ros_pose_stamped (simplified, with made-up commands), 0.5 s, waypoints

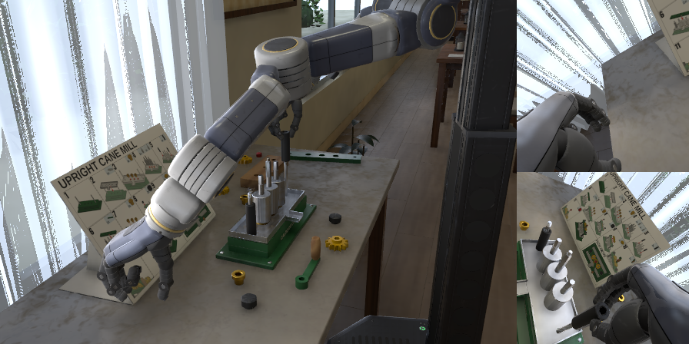R 370 -20 235, 2 3 -100, 87 49 3, 16, tips 15 32 124, 24 63 125, 6 62 125, -10 43 56, -22 42 51. L 519 636 193, 0 0 -100, -100 0 0, 45, tips 15 -17 125, 24 -76 126, 6 -76 125, -10 -41 66, -21 -39 59. Base. Camera 241 1200 622, 15 -91 -37, -99 -15 -3
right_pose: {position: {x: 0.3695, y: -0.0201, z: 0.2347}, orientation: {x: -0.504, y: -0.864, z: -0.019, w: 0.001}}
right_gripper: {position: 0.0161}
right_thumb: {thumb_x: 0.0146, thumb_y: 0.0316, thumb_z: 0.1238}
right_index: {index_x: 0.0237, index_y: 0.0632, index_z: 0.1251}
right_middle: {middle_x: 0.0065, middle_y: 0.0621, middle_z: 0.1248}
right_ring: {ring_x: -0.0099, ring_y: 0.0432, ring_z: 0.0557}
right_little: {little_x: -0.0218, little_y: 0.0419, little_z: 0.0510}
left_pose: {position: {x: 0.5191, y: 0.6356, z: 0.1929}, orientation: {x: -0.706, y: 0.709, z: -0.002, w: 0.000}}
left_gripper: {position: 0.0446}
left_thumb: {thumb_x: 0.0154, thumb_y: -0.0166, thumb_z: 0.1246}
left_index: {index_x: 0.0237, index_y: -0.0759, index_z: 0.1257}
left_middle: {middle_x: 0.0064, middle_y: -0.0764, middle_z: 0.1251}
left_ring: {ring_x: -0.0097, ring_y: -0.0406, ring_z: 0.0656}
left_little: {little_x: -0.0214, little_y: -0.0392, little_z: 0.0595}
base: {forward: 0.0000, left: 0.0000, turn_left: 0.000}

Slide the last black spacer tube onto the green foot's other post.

right_pose: {position: {x: 0.3697, y: -0.0207, z: 0.1813}, orientation: {x: -0.503, y: -0.864, z: -0.020, w: -0.003}}
right_gripper: {position: 0.0010}
right_thumb: {thumb_x: 0.0159, thumb_y: 0.0457, thumb_z: 0.1194}
right_index: {index_x: 0.0225, index_y: 0.0569, index_z: 0.1232}
right_middle: {middle_x: 0.0062, middle_y: 0.0551, middle_z: 0.1220}
right_ring: {ring_x: -0.0100, ring_y: 0.0435, ring_z: 0.0555}
right_little: {little_x: -0.0210, little_y: 0.0410, little_z: 0.0516}
left_pose: {position: {x: 0.5189, y: 0.6356, z: 0.1931}, orientation: {x: -0.706, y: 0.709, z: -0.002, w: 0.000}}
left_gripper: {position: 0.0447}
left_thumb: {thumb_x: 0.0153, thumb_y: -0.0169, thumb_z: 0.1245}
left_index: {index_x: 0.0236, index_y: -0.0759, index_z: 0.1253}
left_middle: {middle_x: 0.0063, middle_y: -0.0768, middle_z: 0.1250}
left_ring: {ring_x: -0.0098, ring_y: -0.0403, ring_z: 0.0657}
left_little: {little_x: -0.0213, little_y: -0.0392, little_z: 0.0590}
base: {forward: -0.0001, left: 0.0001, turn_left: 0.000}
